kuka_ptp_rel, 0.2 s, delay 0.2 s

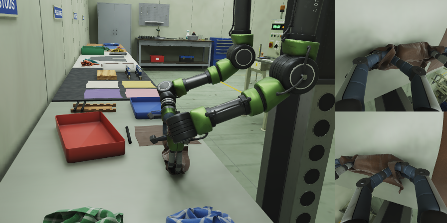R joints 9 -12 80 64 -83 69, 361 -113 859, 5 39 -92, -10 -91 -39, 5, tips 0 -4 143, 12 8 142, -12 29 145. L joints -6 -4 72 64 -81 71, 378 34 859, -5 -38 -92, -11 -92 39, 8, tips 0 5 143, 12 -8 142, -12 -33 145. Torso joints 832. Base. Camera 609 937 1316, -21 -93 -29, -98 21 4

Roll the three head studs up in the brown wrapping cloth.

R: GRIP(0.0)
L: PTP_REL {A1 -0.02, A2 -0.03, A3 0.06, A4 0.00, A5 0.01, A6 0.02}
L: GRIP(0.0)
